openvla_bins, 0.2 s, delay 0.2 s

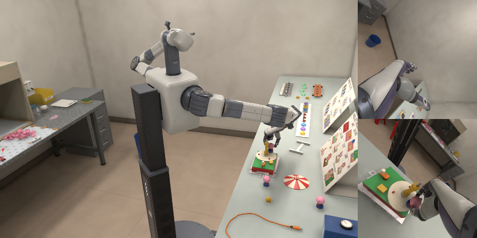R 524 149 1719, 8 90 43, -97 -3 25, 18, tips 15 24 124, 16 69 125, 6 45 63, -10 42 56, -22 41 51. L 61 -527 1925, 84 -31 44, 45 -3 -89, 96, tips 15 12 123, 21 -106 124, 4 -106 125, -13 -107 122, -28 -104 102. Base. Camera 990, -8 -91 -42

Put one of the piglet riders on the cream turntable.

128 130 129 128 128 128 8 128 128 128 128 128 128 128 128 128 128 128 128 128 128 128 128 128 128 128 128 128 255 128 128 128 128 128 128 128 128 128 128 128 128 128 128 128 128 128 128
